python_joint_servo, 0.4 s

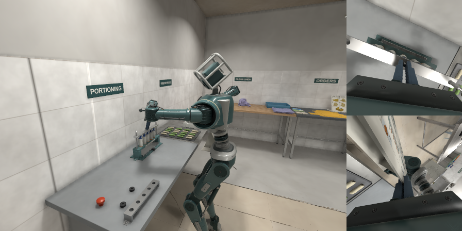R joints 57 121 -86 119 -50 92 -92, 108 -409 187, -40 61 -68, -87 -1 50, 2. L joints 90 23 -89 87 75 -87 -105, 545 79 200, 26 5 -96, 18 -98 -1, 9. Torso joints 422. Base. Camera -157 1169 638, 38 -89 -25, -92 -40 1
right.servo_j([0.991, 2.114, -1.499, 2.075, -0.875, 1.606, -1.604])
right.gripper.move(0.002)
left.servo_j([1.567, 0.397, -1.554, 1.521, 1.309, -1.522, -1.831])
left.gripper.move(0.009)
torso.move(0.422)
base.move(0.000, 0.000, 0.000)

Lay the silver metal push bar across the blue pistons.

right.servo_j([0.991, 2.113, -1.497, 2.074, -0.874, 1.608, -1.601])
right.gripper.move(0.000)
left.gripper.move(0.024)
